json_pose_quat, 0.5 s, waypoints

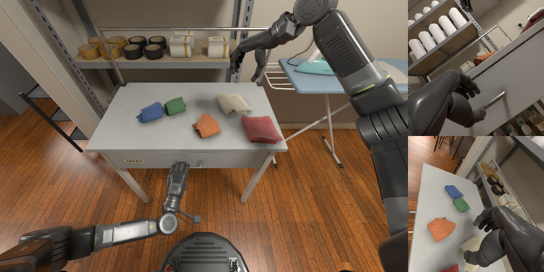R 575 -131 1113, 5 7 -100, 57 82 9, 56, tips 15 12 124, 21 82 125, 4 82 125, -12 83 121, -28 85 109. L 415 76 743, 80 -14 -58, -57 11 -82, 32, tips 15 -24 124, 21 -71 126, 4 -71 125, -13 -71 122, -28 -73 109. Base. Head 0 49. Camera 86 0 1387, 63 0 -77, 0 -100 0
{"right": {"position": [0.575, -0.131, 1.113], "rotation": [0.011, 0.300, 0.953, 0.043], "gripper": 0.056, "thumb": [0.015, 0.012, 0.124], "index": [0.021, 0.082, 0.125], "middle": [0.004, 0.082, 0.125], "ring": [-0.012, 0.083, 0.121], "little": [-0.028, 0.085, 0.109]}, "left": {"position": [0.415, 0.076, 0.743], "rotation": [0.298, -0.566, 0.684, -0.351], "gripper": 0.032, "thumb": [0.015, -0.024, 0.124], "index": [0.021, -0.071, 0.126], "middle": [0.004, -0.071, 0.125], "ring": [-0.013, -0.071, 0.122], "little": [-0.028, -0.073, 0.109]}, "base": [0.000, 0.000, 0.000], "head": [-0.001, 0.849]}

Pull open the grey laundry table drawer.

{"right": {"little": [-0.028, 0.084, 0.109]}, "left": {"position": [0.447, 0.068, 0.718], "index": [0.021, -0.070, 0.125], "middle": [0.004, -0.070, 0.125], "little": [-0.028, -0.072, 0.109]}}
